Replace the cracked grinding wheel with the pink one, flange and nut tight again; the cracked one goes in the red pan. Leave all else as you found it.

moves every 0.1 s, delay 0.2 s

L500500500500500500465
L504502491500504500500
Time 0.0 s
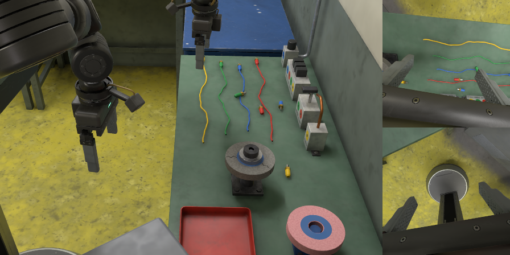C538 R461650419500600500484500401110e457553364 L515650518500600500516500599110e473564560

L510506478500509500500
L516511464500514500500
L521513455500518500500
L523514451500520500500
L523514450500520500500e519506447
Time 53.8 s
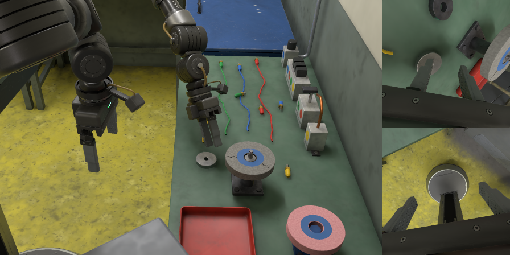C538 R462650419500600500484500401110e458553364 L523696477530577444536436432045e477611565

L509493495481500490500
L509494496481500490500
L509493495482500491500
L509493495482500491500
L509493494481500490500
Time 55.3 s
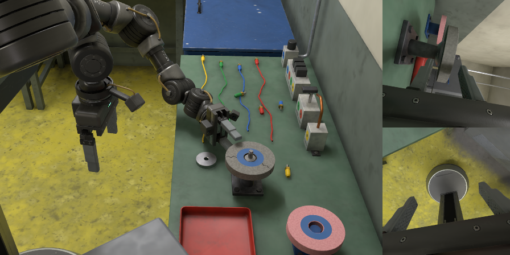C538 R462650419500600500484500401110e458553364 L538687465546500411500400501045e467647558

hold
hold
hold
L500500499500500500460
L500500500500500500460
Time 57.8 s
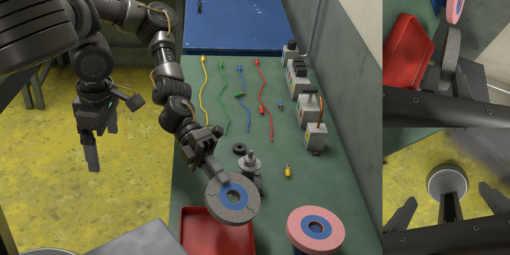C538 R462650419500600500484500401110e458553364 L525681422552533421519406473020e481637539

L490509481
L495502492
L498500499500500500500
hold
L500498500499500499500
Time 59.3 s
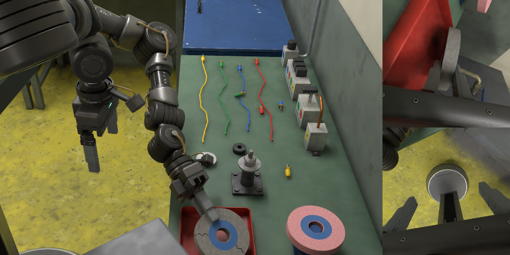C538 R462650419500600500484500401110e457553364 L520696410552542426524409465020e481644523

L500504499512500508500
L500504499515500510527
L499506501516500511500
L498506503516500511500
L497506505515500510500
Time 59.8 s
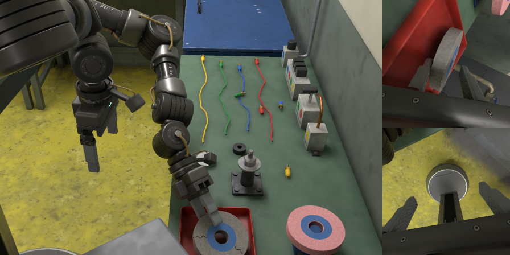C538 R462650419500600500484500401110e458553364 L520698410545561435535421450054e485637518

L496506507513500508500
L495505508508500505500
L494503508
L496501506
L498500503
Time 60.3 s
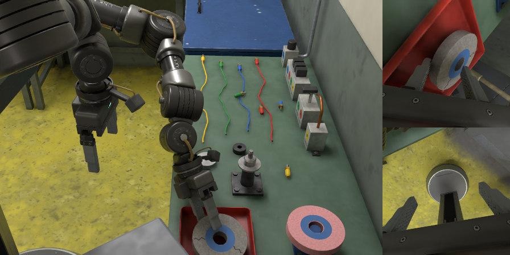C538 R462650419500600500484500401110e458553364 L518701412535578449545438436054e488629509

hold
hold
hold
L500500500
L498495504
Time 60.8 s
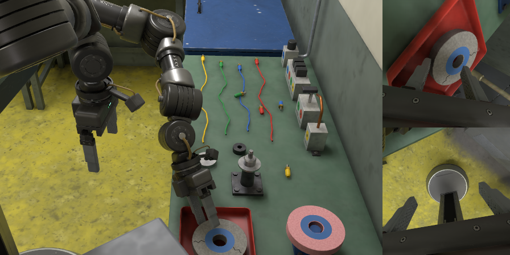C538 R461650419500600500484500401110e458553364 L518701414535578449545438436054e488629510

L494486509
L493478512500498499516
L495473511499496498500
L504473505496493496500
L517475500494489493500e502493504
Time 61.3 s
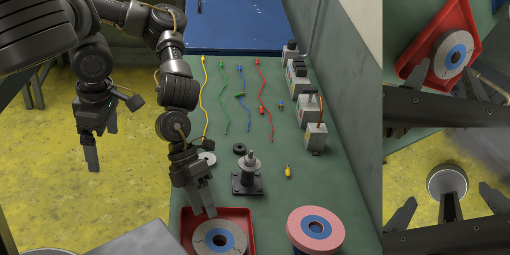C538 R462650419500600500484500401110e458553364 L515695417537578449545437436065e489627513

L527481496493487491500e501497499
L531488494493486491500
L534494494493486491500
L537496495492486490500
L539497496492486490500
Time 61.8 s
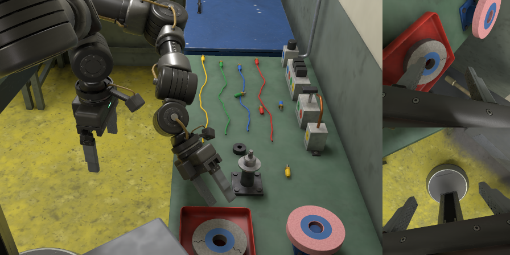C538 R462650419500600500484500401110e458553364 L527685416557567451548425454070e490625515

L538498496492485490500
L535499495493486490500
L532501496493486490500e496506477
L527503497494488492500e496504477
L520507498495491494500
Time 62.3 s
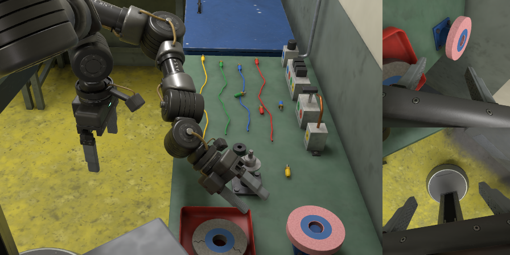C538 R462650419500600500484500401110e458553364 L545684414577549461543413475070e488630508

L512508499497495496500
L505505500
L501501500
hold
L500500500
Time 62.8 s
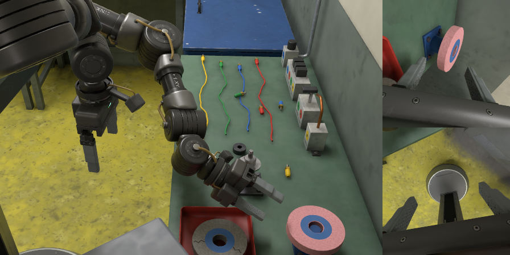C538 R462650419500600500484500401110e458553364 L553687413585541467538409485070e486632500

L501500499500500499500
L506502497498500495500
L512504495496500491500
L516505494495500488500
L518503492495500487500
L520503491496500490500
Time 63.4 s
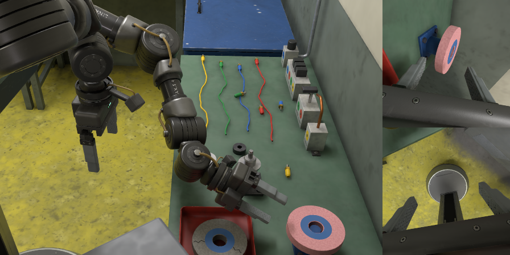C538 R461650419500600500484500401110e458553364 L556688412588533466530405489070e485633497

L522504490498500495500
L521505491
L519504492
L511503496
hold
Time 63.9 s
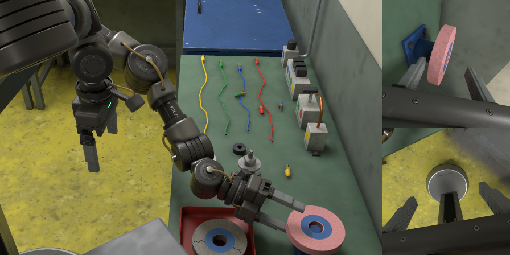C538 R462650419500600500484500401110e458553364 L567690408591521464519402493070e478640483

L500501500
hold
L500500500
L500500500500500500460
L500500500500500500460
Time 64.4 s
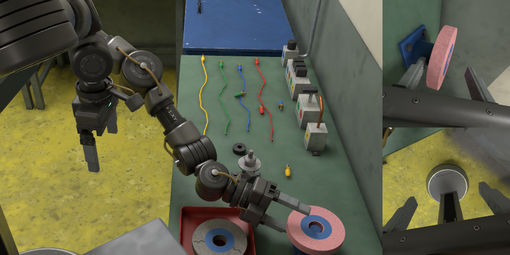C538 R462650419500600500484500401110e458553364 L569690407591521465519402493070e475642478

L500500500500500500460
L500499501500500500460
L500499500500500500460
L500499500
hold
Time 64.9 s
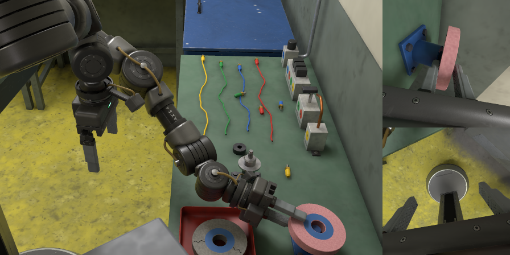C538 R462650419500600500484500401110e458553364 L569690407591521465520402492020e475642478

hold
L500494500
L499484500
L495473502499502498500
L487468505498505497500e524473533
L476465509498508497500e526469542
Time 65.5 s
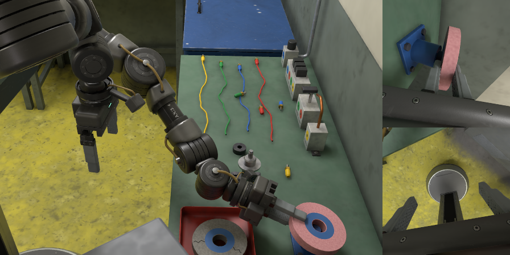C538 R462650419500600500484500401110e458553364 L569689407591522465521402492020e477639481

L467462513497512496500e524466548
L463465520496514496500
L464472530496515496500e512481557
L467480538496515496500e503498564
L471488545496515495500e495511568
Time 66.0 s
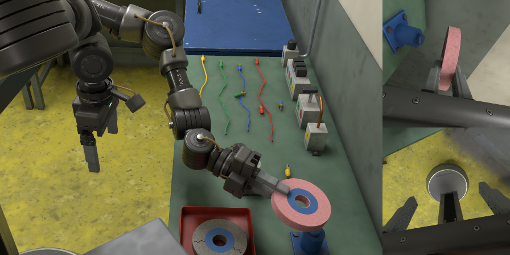C538 R462650419500600500484500401110e458553364 L556672412585517450515401492020e489624503

L474492548496515495500e490510567
L476497550496515495500e485510566
L481499550496515496500
L486504552496515496500e480507555
L495508551496514496500e479509546
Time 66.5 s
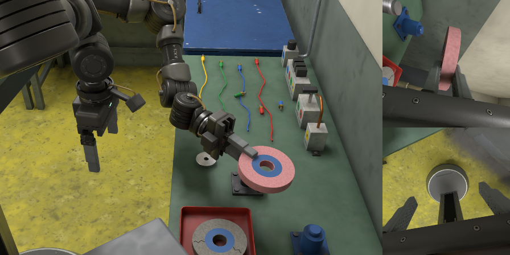C538 R462650419500600500484500401110e458553364 L541666434569509428508400494020e487625536

L504514549496513496500e482511532
L509515539497511496500
L508516526498507497500
L504511512498503499500
L501505504
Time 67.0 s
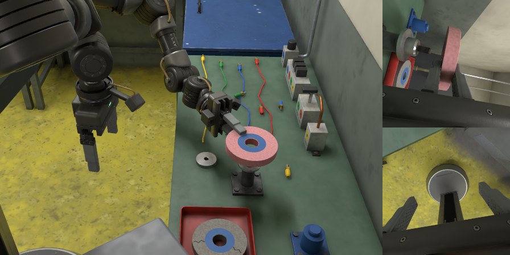C538 R462650419500600500484500401110e458553364 L539672458549502413501400499020e478628556

hold
L499498500499500499500
hold
hold
L499501500
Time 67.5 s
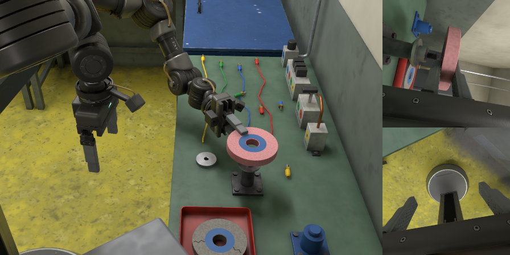C538 R462650419500600500484500401110e458553364 L540675461547501412500400500020e477631556

L499503500
L499504500
L499504499498500499500
L499504499
L499505500499500499500
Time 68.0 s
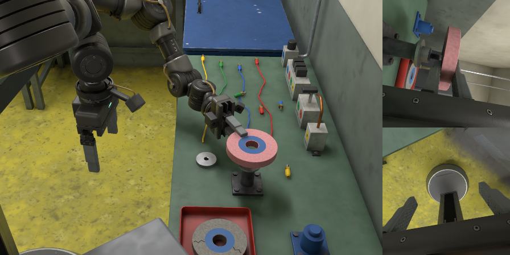C538 R462650419500600500484500401110e458553364 L540677461547500412500400500020e477633555

L500504500
L499504500
L499504500
L499505500
L499505500
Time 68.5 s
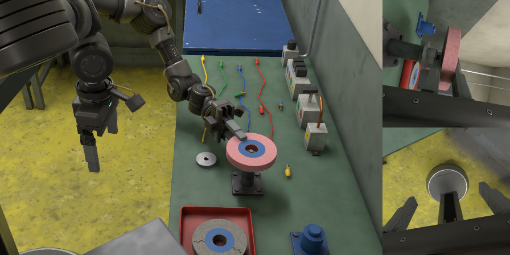C538 R462650419500600500484500401110e458553364 L540680461547500412500400500020e476636554

L500504500
L500503500
L499504499
L499504499
L499505500
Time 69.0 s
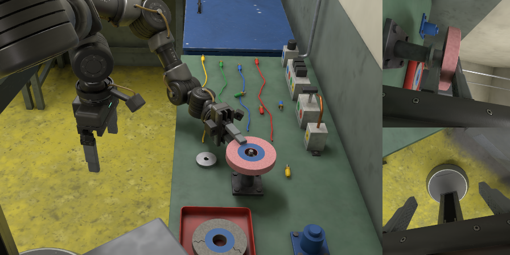C538 R462650419500600500484500401110e458553364 L540683461547500412500400500020e475638552

L500504500
L499504500
L499504500
L499505500
L500504500
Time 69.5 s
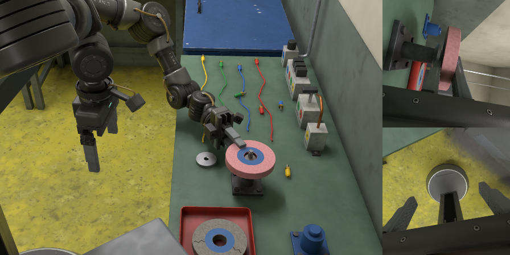C538 R462650419500600500484500401110e458553364 L540686461547500412500400500020e475641551

L500502500
hold
hold
L501500500499500500500
hold
hold
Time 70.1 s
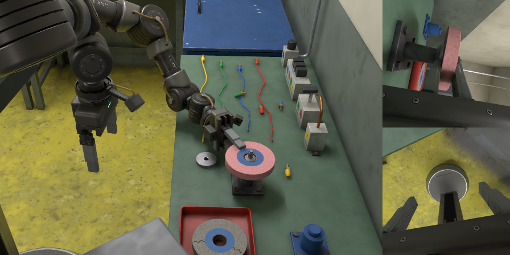C538 R461650419500600500484500401110e458553364 L540687461547499412499400501020e474643550

hold
L500499500
hold
L500499500499500499500
hold
hold
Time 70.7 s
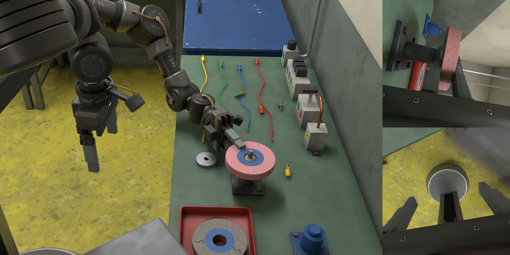C538 R462650419500600500484500401110e458553364 L540687461547498412499400501020e474643550

hold
hold
hold
hold
L500500500500500500522
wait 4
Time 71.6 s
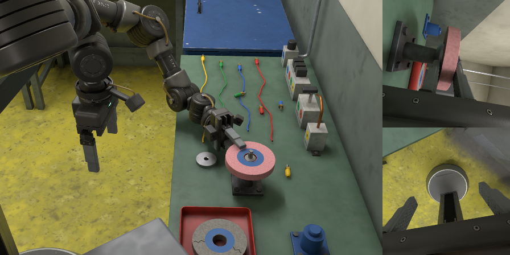C538 R461650419500600500484500401110e458553364 L540687461546498411499400502031e474643550

hold
L497500504501500500500
L491502515502500501500
L486503525502499502534
L485502527503499503500
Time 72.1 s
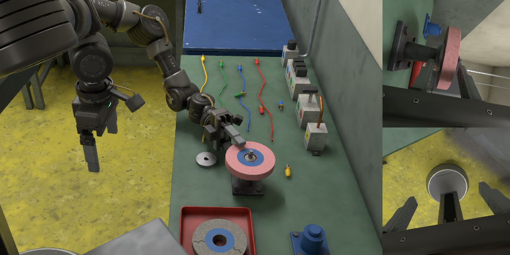C538 R462650419500600500484500401110e458553364 L540687462546499411499400501042e474643550

L487501522506498505500
L491502514509496509500
L493504508512495512500e499472522
L494504506514495513500e500472518
L493503506514495514500
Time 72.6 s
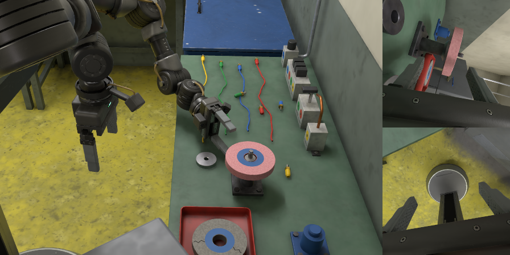C538 R461650419500600500484500401110e458553364 L533689473550513414510401491076e471635563

L493503507514495514500
L492505506514494514500
L493505505514494513500
L493505503514495513500e505481500
L493505502514495514500
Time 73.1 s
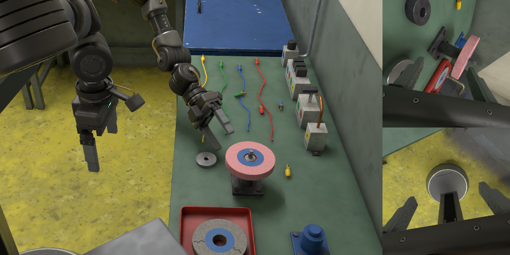C538 R461650419500600500484500401110e458553364 L530691476551545427535411470076e472620569

L493506502514494514500
L493506502514494513500
L493507502514495514500
L493506500514495514500
L494507500514494514500
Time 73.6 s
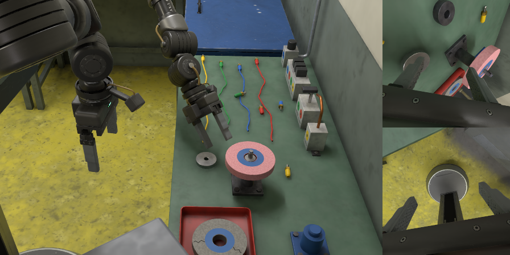C538 R461650419500600500484500401110e457553364 L526694478544571445558431456076e477610566

L494507499514494513500
L493507499514494513500
L493506498514495514500
Re500499500 L493506498514494514500e515487457
L493506498514494514500e513490456
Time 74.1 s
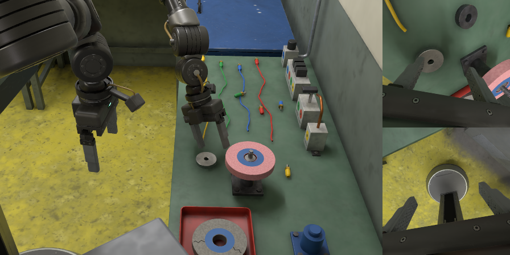C538 R462650419500600500484500401110e457553364 L523698477529590468576458450076e485601551

L493507498514494513500e511493456
L493507499514495513500
L493507499512495512500
L494508498509496509500
L496508498506498505500
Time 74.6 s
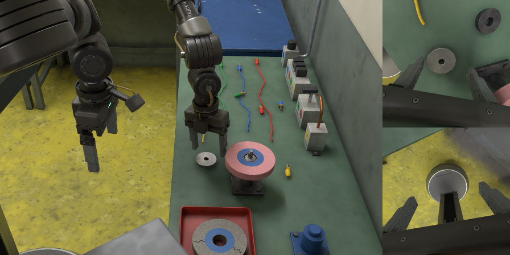C538 R461650419500600500484500401110e457553364 L519701477507599493587490452076e492597529

L498505499
L499502500501500501500
L500500501
hold
hold
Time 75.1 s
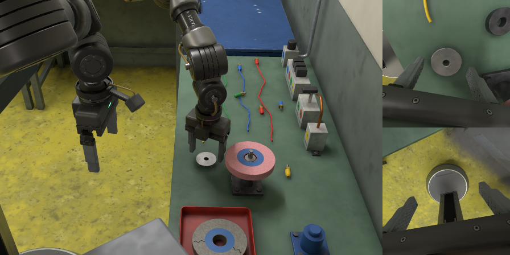C538 R461650419500600500484500401110e457553364 L518704476500600500589500454076e493599520

hold
L500506500
L500512500
L499515500
L500512500
L500507500
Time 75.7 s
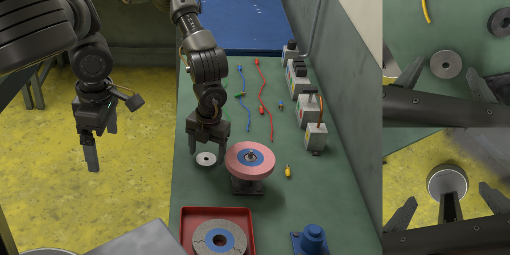C538 R461650419500600500484500401110e457553364 L518707476500600500589500454076e493601519

hold
hold
hold
L500500500500500500476
hold
hold
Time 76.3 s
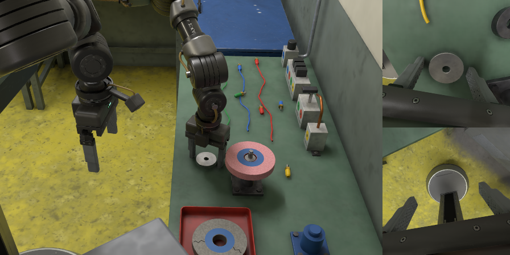C538 R461650419500600500484500401110e457553364 L518709476500600500589500454076e493603519

hold
hold
hold
L500493500499497500494
L500480500499492500500
L500465500500487500500
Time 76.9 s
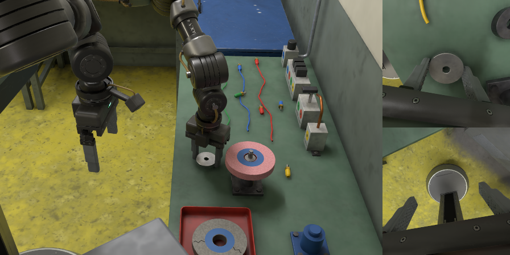C538 R462650419500600500484500401110e457553364 L518709476500600500589500454057e493603519

L499455500500484500500e499470509
L499451500500483500500
L500450500500482500500
L503456498500481500500
L509462493500481500500
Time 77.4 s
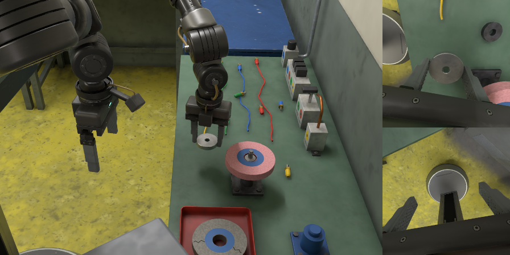C538 R461650419500600500484500401110e458553364 L518690476500600499598499478057e492592523

L516473485500482501500
L525483477500482500500
L532493472501481500500
L536498468500481500500
L536500468500482500500
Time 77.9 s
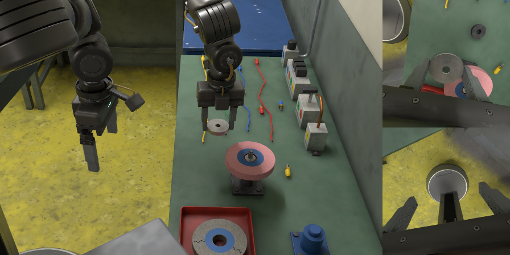C538 R461650419500600500484500401110e458553364 L526675470500600499599500511057e492585518

L534501471501483500500
L529502476501485499500e486518432
L519504483500490498500e487518453
L511504491500495498500e492512476
hold
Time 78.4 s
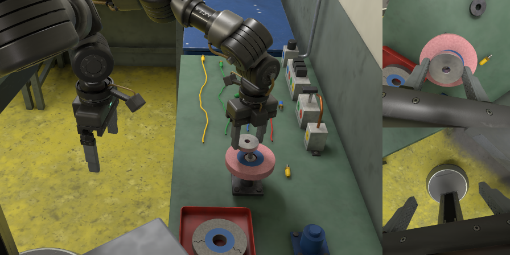C538 R462650419500600500484500401110e458553364 L543676455499600500592501540057e489593486

hold
hold
L500499500500500500500
hold
hold
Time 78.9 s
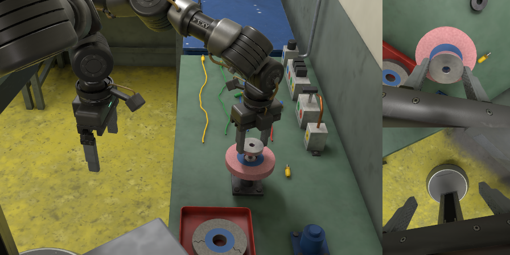C538 R462650419500600500484500401110e457553364 L544677454500600500590500543057e487596480

hold
L499500501
L498502501
L499503500
L500504500
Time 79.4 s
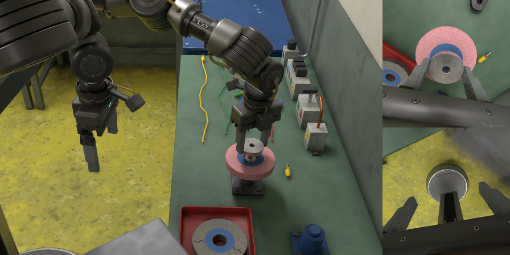C538 R462650419500600500484500401110e457553364 L544677454500600500590500543057e487596480

L500505500
L499505500
L499505500
L499505500
L500505500
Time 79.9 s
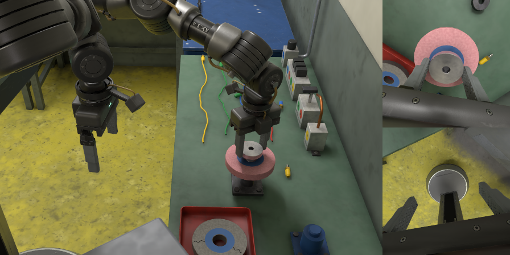C538 R462650419500600500484500401110e457553364 L544680454500600500590500543057e487598480

L500505500
L499505500
L499505500
L500505500
hold
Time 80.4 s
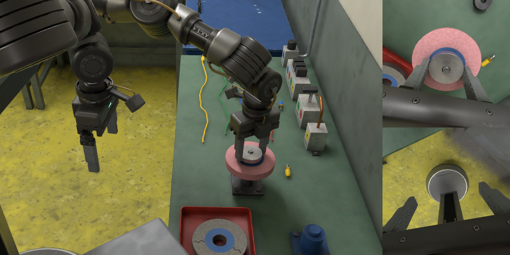C538 R462650419500600500484500401110e457553364 L544683454500600500590500543057e487600479

hold
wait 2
L499501500500500500513
hold
hold
L500501500
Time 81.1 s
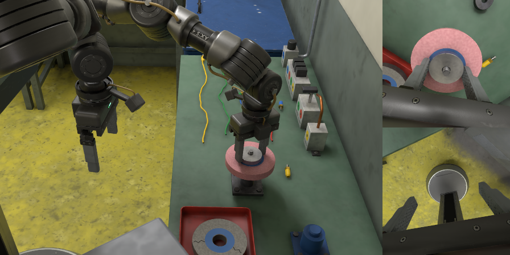C538 R462650419500600500484500401110e457553364 L544684454500600500590500543057e487601479

hold
hold
L500495500
L500484500
L500477506500498500488
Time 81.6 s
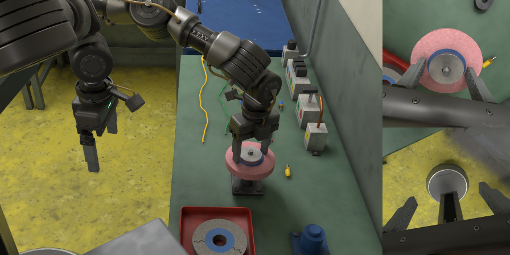C538 R461650419500600500484500401110e457553364 L544685454500600500590500543070e487601479

L499480516500494500500
L498488529500489500500
L498494540500485500500
L498498548500483501500
L498500550500482501500e507489554
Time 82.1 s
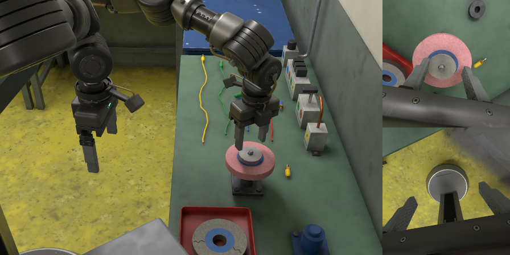C538 R461650419500600500484500401110e457553364 L544677460501600500587500550058e490594488

L497503546500481500500e504493551
L497508539500481500500e502501542
L497519530500481501500e501512527
L499531519500481501500
L500540508500482500500
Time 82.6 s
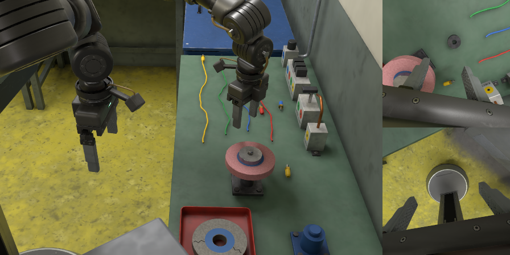C538 R461650419500600500484500401110e458553364 L542678483501600500566500575058e493591515

L500545502500482500500
L500541500500485500500
L500533499500490500500
L500522500500494499500
hold
